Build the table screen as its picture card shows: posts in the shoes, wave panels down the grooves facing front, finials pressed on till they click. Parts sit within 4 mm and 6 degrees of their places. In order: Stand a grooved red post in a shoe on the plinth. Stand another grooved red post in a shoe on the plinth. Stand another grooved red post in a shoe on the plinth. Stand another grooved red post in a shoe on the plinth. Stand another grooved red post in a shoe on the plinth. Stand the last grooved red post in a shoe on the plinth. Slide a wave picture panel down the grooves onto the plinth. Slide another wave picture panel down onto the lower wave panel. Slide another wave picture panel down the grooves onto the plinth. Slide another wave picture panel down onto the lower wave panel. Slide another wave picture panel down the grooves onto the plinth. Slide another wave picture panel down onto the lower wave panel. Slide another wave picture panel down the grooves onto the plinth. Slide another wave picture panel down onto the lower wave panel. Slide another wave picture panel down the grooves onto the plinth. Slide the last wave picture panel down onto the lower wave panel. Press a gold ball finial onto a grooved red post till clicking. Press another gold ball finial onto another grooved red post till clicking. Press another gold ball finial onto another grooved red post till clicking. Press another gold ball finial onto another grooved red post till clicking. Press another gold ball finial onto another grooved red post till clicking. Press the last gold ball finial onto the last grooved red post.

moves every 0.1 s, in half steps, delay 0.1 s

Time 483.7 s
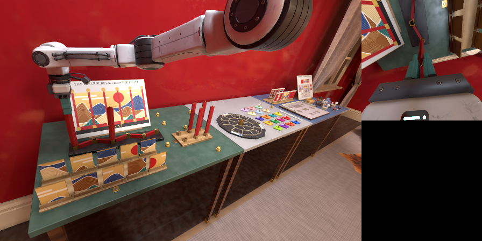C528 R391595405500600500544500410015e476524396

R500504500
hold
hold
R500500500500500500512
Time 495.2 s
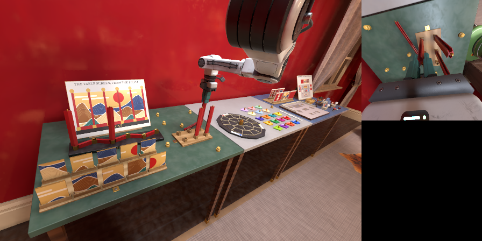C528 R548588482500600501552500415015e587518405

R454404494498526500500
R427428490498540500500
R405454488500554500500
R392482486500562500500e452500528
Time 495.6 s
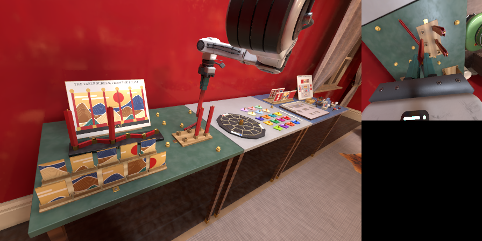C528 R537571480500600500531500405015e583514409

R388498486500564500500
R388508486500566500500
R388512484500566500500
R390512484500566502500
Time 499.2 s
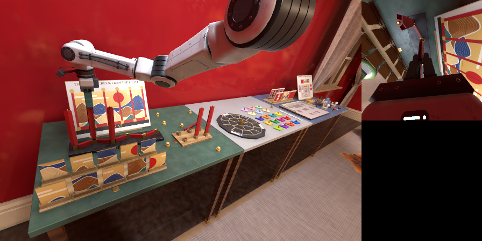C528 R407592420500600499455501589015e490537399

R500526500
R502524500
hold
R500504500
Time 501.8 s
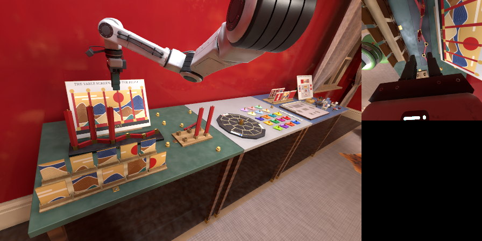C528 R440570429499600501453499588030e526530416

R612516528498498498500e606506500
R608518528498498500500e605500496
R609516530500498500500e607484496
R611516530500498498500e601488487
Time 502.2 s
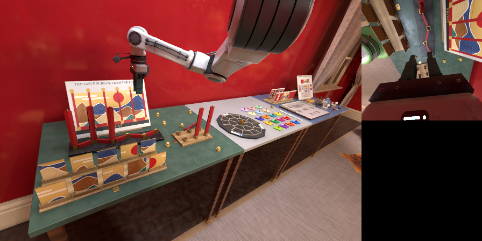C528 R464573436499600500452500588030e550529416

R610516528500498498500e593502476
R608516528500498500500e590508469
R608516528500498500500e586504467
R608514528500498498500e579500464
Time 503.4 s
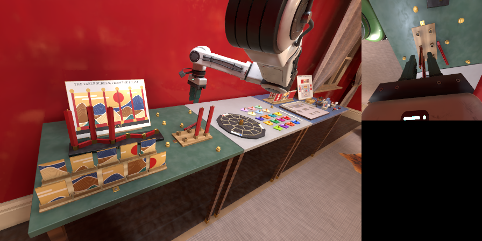C528 R532583454500600500448500585030e595528393

R544534511
R519544505
R506548501
R500544500
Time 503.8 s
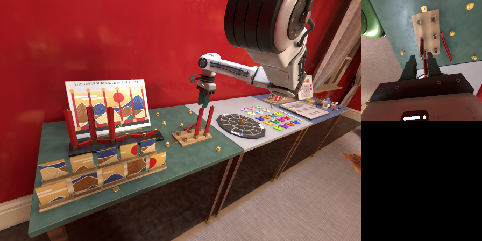C528 R541592456500600500447500585030e596532390

R498534500
R500520500
R500506500
hold
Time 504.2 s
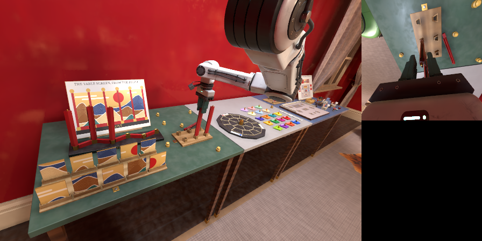C528 R541598456500600500448500585030e595534389

hold
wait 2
R498498502500500500470
hold
hold
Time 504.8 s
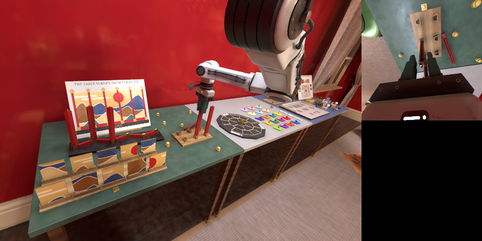C528 R541598456500600500448500585030e595534390

hold
hold
R500500500
hold
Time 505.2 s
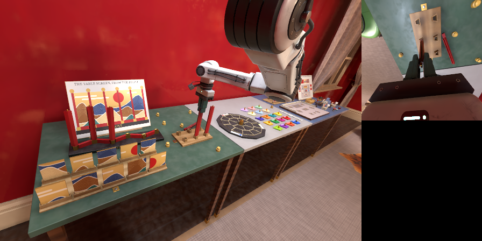C528 R541598456500600500448500585015e595534390

hold
R500498500
R500486500e506488501
R500466500e509480505
R500434500e513470508
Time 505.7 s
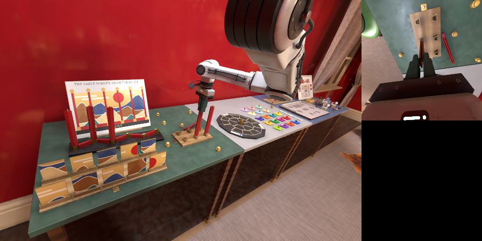C528 R541594456500600500447500585015e596532390

R498410498e514460512
R493394497500494500500e513450516
R481394495500484500500e506444523
R458410493500464500500e495446531
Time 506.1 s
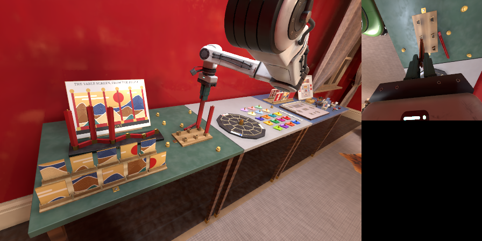C528 R539574456500600501443499582015e598522393

R437430488498444500500
R425460486498432500500
R418486485500426500500
R418506485500426500500e459492535
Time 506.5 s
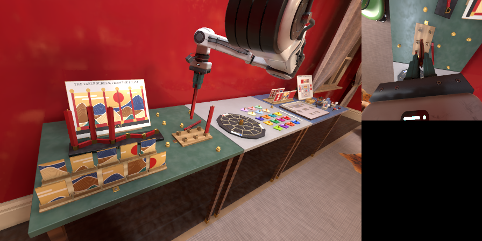C528 R524564453500600500412500548015e592516402

R418516483500426500500e455492536
R418518483500426500500e453494534
R416518484500426500500e451498533
R418520485500426500500e445498534
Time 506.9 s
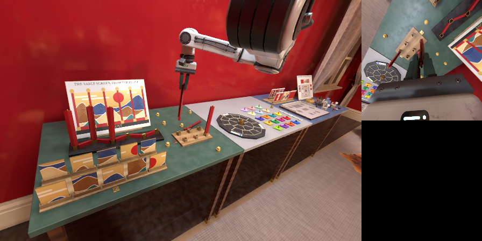C528 R506568450500600500400500495015e582514409

R418520485500426500500e443498532
R418518485500426500500e440496530
R418518483500426502500e438494529
R418518485500426500500
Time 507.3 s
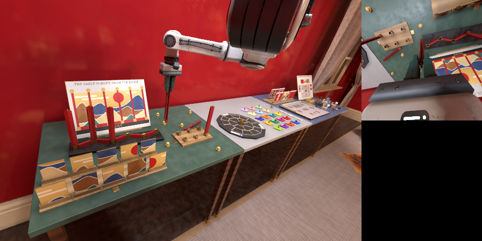C528 R489572447500600500418500443015e569513416

R418518485500426500500
R416518484500426500500
R418518483500426500500
R418518483500426500500e426492517
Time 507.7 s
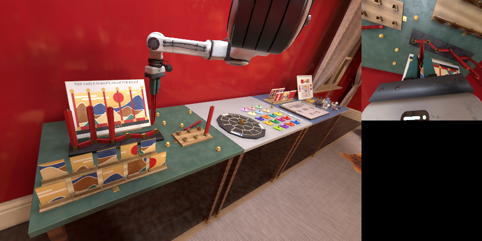C528 R471576444501600500460500409015e554513421

R418518485500426502500e427494512
R418518485500426502500e424496509
R418520485500426500500e422496505
R422518485500430500500e423494503
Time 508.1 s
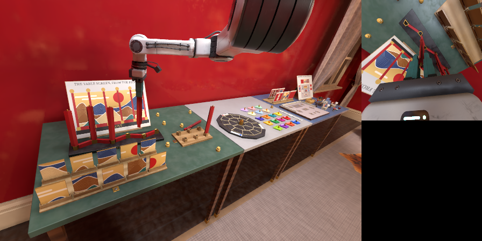C528 R454581441500600500513500401015e537512423

R431516487500438500500
R454518492500458502500
R477520494500478502500
R493514497
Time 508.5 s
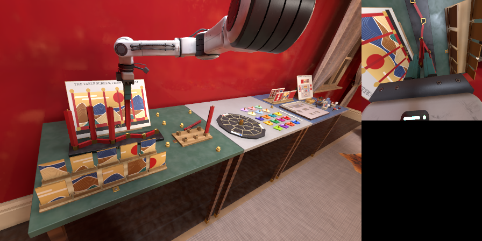C528 R443585439500600500544500410015e527513422

R500504500500498500500
hold
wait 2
R500510500
R502522502
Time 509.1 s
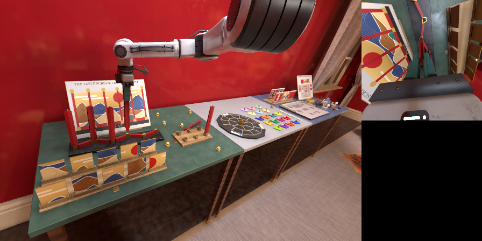C528 R443586439500600500545500411015e527513422

R502526500
R500524500
R500524500
R500526500
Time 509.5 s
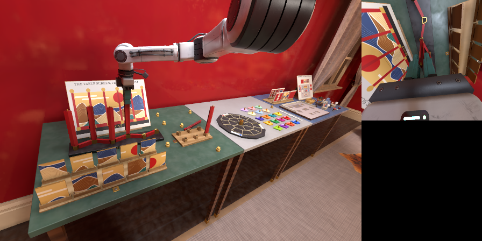C528 R443591439500600500545500411015e526517421

R500526500
R500524500
R500514500
hold
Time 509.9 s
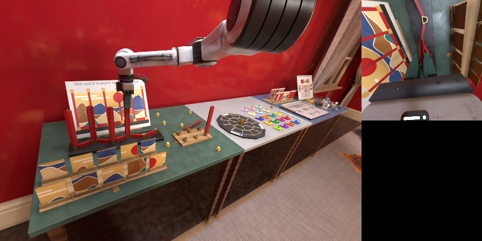C528 R443597439500600500545500411015e525519420

hold
R502500498502500500512
hold
hold
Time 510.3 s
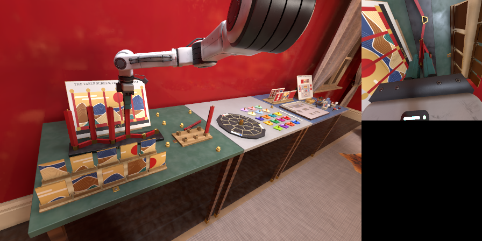C528 R443597439500600500545500411015e526520420

R500500502
hold
hold
R500492500e500492502
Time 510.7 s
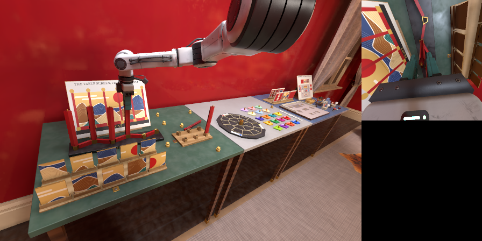C528 R443597439500600500545500411027e525520420

R500478500e503482506
R500454500e508472509
R502426500e510458512
R510408500498498502500
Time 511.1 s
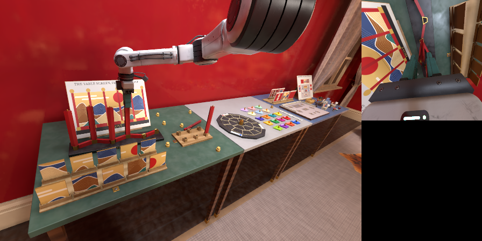C528 R443590439500600501545501411027e527514422

R525404504497496505500
R548422510495494507516
R573452514492490512500
R592486515490486514500e610504492
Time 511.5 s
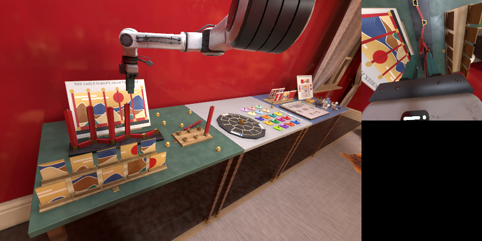C528 R451572440496600498548501412027e540507424

R598514516488484514500e607514484
R596530516488484514500e601526475
R596536516488486514500e596532468
R598538516490486514500e589528465
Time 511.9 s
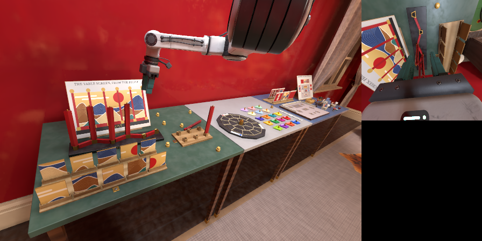C528 R471575444485598489558500418043e562512419

R598538518490486514500
R598538516488484514500
R598536516488484514500
R598536516488486512500
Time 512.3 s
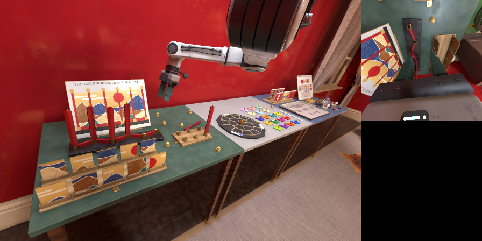C528 R492584447477595480567500425043e578518410

R598534518488486512500e540516471
R596534516486484513500e529512477
R596534516486484511500e519510483
R584530514488488510500
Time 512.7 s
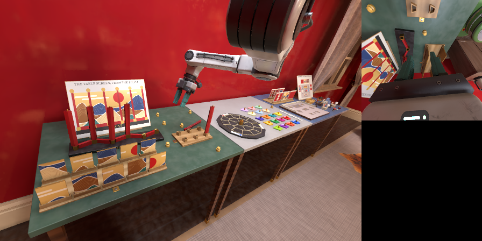C528 R513591451470590468574500433043e585522405

R567522511491490508500
R543514505
R516506501498496500500
hold
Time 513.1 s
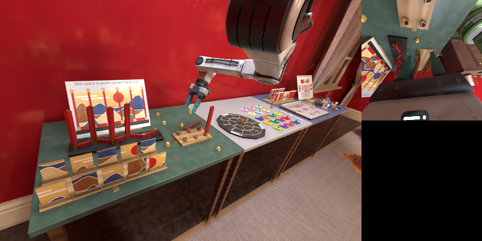C528 R525596453468587461578500438043e586524403

hold
hold
hold
B504495500
B511488500
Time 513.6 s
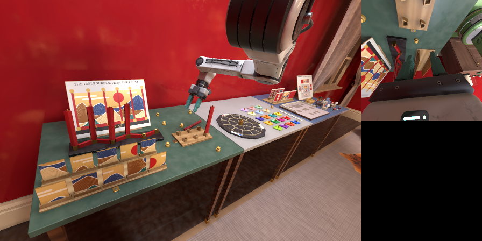C528 R525596453469586461579500438043e586524405

B518480500
B523472500
B528467500
B532463500
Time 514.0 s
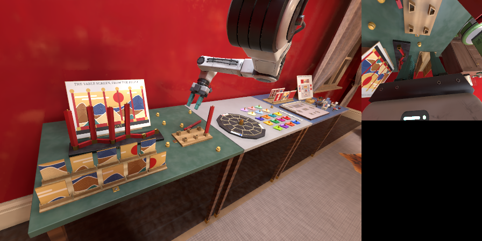C528 R529596466469587461578500438043e591524419

B534461500
B534461500
B533463500
B529467501
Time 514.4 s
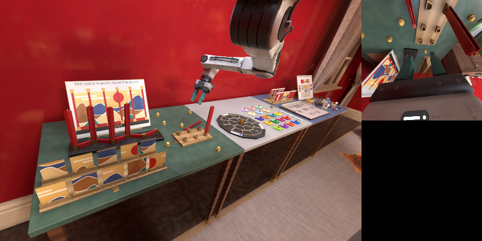C528 R536596487469586461578500438043e597524440

B524472500
B517480500
B510488500
hold
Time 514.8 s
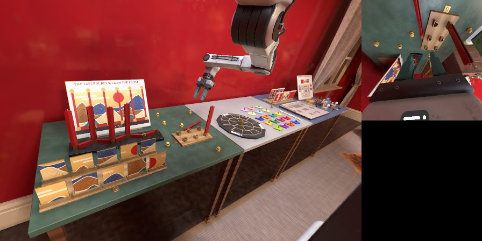C528 R540596500469586460579500438043e601524452

hold
hold
hold
R500512500
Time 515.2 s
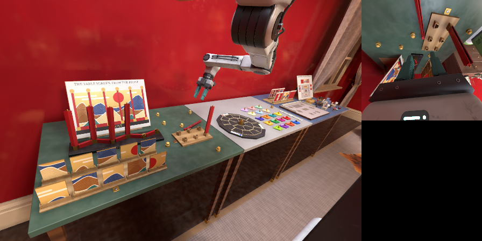C528 R541596501469586461579500438043e601524452

R500528500
R502556500
R504578501
R504594501e465540500
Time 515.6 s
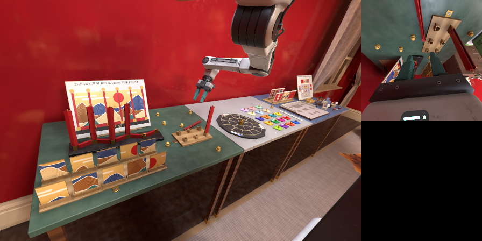C528 R541604501469586460579500438043e597529451

R504598501e460540503
R504596501e456540501
R504588501502502500500e454540502
R502564502e462528500
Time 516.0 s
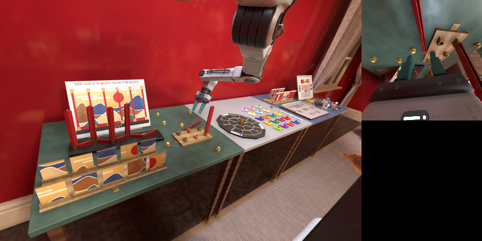C528 R542625501469586460579500438043e588538452

R502540502e474516502
R500518502
R500506500
hold
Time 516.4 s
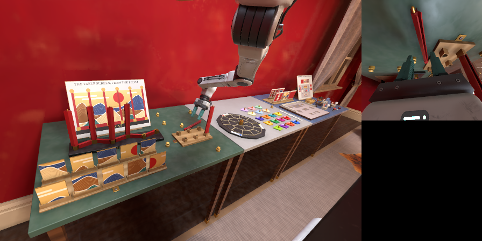C528 R542632501468587461578500437043e584540452

hold
hold
R502508500
R502518500
R500530498
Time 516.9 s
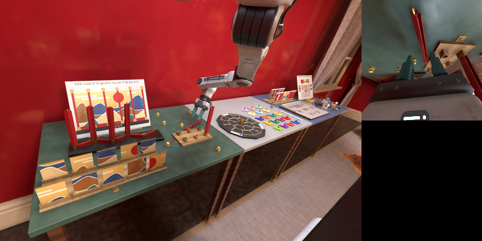C528 R542634501469587461578500437043e583541452

R500536498
R500536500
R500530500
R500522502
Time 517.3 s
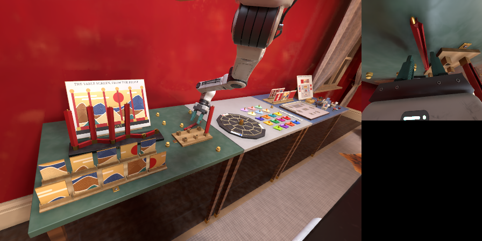C528 R542642501468586461578500438043e575544453

R500518500
hold
R500504500
hold
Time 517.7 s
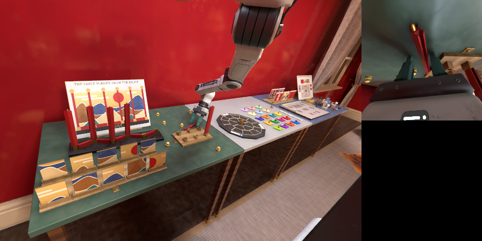C528 R542644501469587461578500437043e572545453

R500500500498500500460
R500498500498500500460
R500498500500500500460
R500500500502500498461
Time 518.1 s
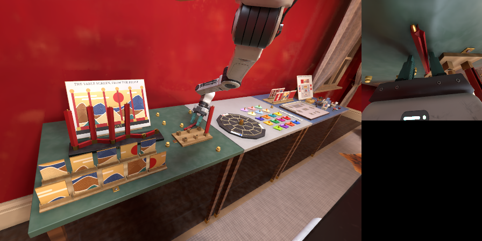C528 R542644501468586460578500437030e571545454

hold
R500500500500500500500
hold
hold
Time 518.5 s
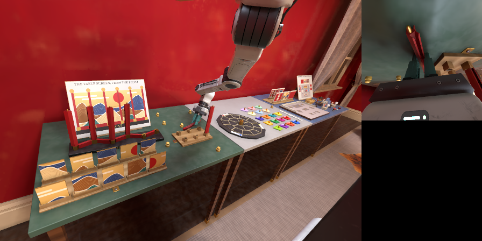C528 R542644501469587461578500437017e571545454

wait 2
R500484498
R500464498
R502434500e570472494
R500412498500504500500e584462492
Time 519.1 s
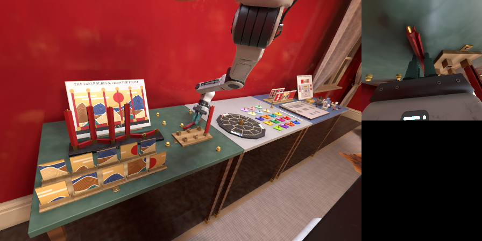C528 R542639501469587461578500437017e580542452

R491402495504514497500e594460482
R482404489507526493500e593464472
R470414481510542486500
R461428476513558482500
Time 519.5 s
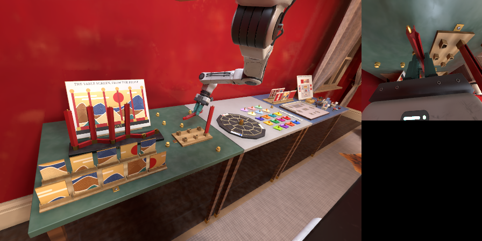C528 R540619500468590469568499427017e600534447

R454446469515566479500
R456462469512570478500
R456474469508570476500
R458482467504570473500
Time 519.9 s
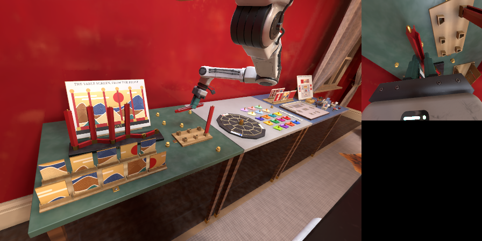C528 R531609494475596493527500404017e607535440

R460486466501568471500
R459488464497568472500
R459490462493570473500e446520527
R461490460491570473500
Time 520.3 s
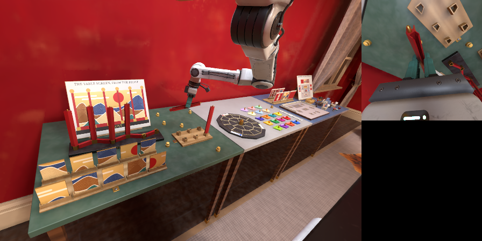C528 R522606486493600501477499403017e599539444

R461488460489568473500
R460488458486568476500e434514529
R458488456480570479500e442484542
R456486457479570481500e451468545
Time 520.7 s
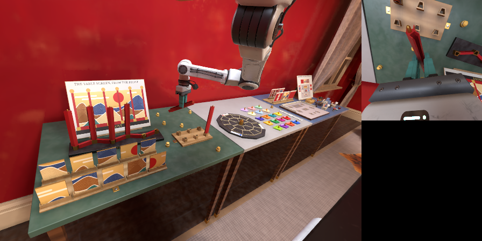C528 R514604478510599490432500426017e585541451

R454486455477568486500e456466540
R452486453476568488500e464484524
R452484453474570490500e470510505
R450484454473570494500e480528489
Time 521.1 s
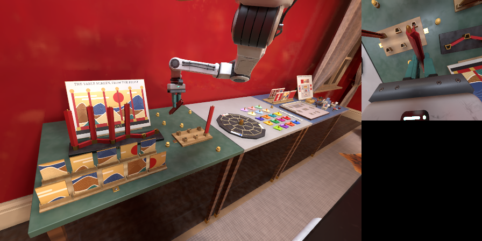C528 R504601468510594468405500469017e577538456

R448486456471568499500e490536479
R446486456472568501500e499540472
R444484459472570505500e510546464
R442484459473570509500e518552452
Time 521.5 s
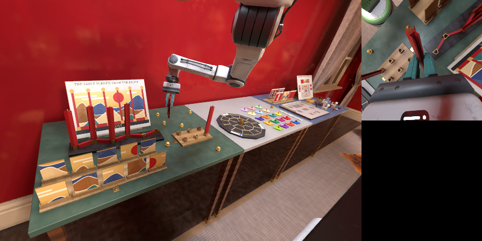C528 R492598459490585448402500519017e577546451

R443484461474568513500e522558439
R441484463476568516500e524564427
R443484465479568518500
R444486467479568520500
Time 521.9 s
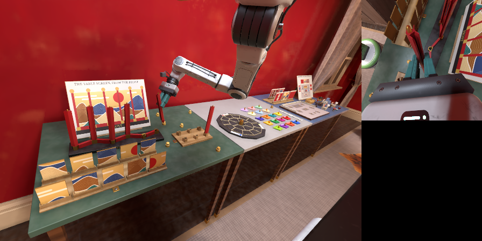C528 R480595451455573448423499564017e581560436

R442492469482568523500
R443500473486568525500e502572366
R450520478490562522500e503552376
R459544483493552519500e510532401
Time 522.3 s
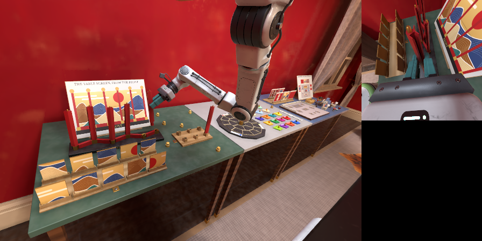C528 R468594445423557470464500593017e582574409

R474550488498532512500e512514441
R491542493499514506500
R500526498
hold
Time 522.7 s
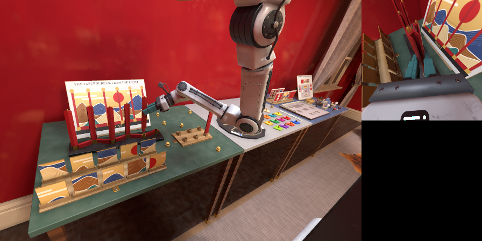C528 R463603443414549486484500599017e584576401

hold
hold
hold
R502506498500498498500
R504512497502496498500
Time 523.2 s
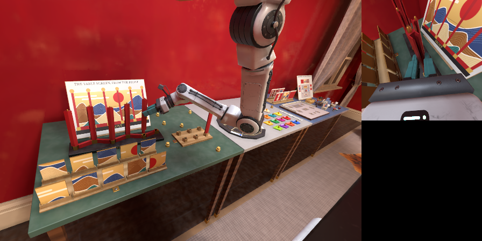C528 R463604443414549485483500599017e584576401

R504514499
R502514500
R502518500
R502522500
